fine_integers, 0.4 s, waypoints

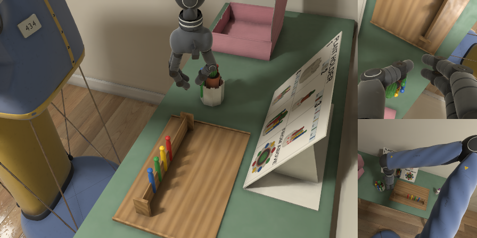R 586 11 171, -2 3 -100, -95 -31 0, 14, tips 0 -19 176, 15 18 178, -15 18 178. Camera 790 -773 806, -22 68 -70, 97 26 -5
58611,1066,17096,-25292,18349,483,1405,0,-1885,17638,1517,1761,17801,-1517,1780,17784

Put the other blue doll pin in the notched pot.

57217,-9209,17121,-29921,9480,425,1419,0,-1885,17635,1517,1773,17796,-1517,1748,17793
